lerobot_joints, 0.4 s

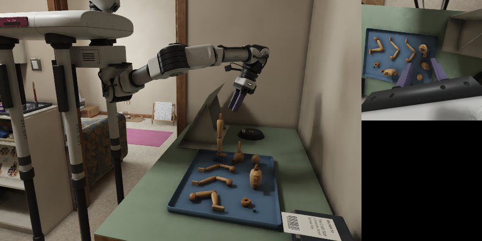R joints 34 111 -92 84 122 -111 31, 718 52 234, -36 -16 -92, -35 94 -3, 47. Torso joints 669. Base. Camera 786 -991 477, -25 93 -28, 96 26 -1
{"j1.pos": 34.5, "j2.pos": 111.1, "j3.pos": -92.5, "j4.pos": 83.8, "j5.pos": 121.6, "j6.pos": -111.1, "j7.pos": 30.8, "grip.pos": 43, "t1.pos": 668.6, "forward.pos": 0.0, "left.pos": 0.0, "turn_left.pos": 0.0}

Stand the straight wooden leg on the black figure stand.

{"j1.pos": 26.4, "j2.pos": 111.6, "j3.pos": -101.3, "j4.pos": 80.6, "j5.pos": 122.5, "j6.pos": -115.6, "j7.pos": 19.3, "grip.pos": 43, "t1.pos": 669.1, "forward.pos": -0.1, "left.pos": 0.0, "turn_left.pos": 0.0}
